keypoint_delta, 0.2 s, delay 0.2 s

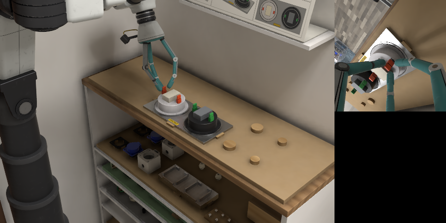R -26 749 1290, 23 90 -37, 58 18 79, 22, tips 0 -17 199, 15 8 199, -15 9 200. Base. Camera 1688, -1 55 84, 100 2 0

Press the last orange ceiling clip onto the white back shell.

R524488456467529562452518582t500500500i500500500m500500500 B500500500
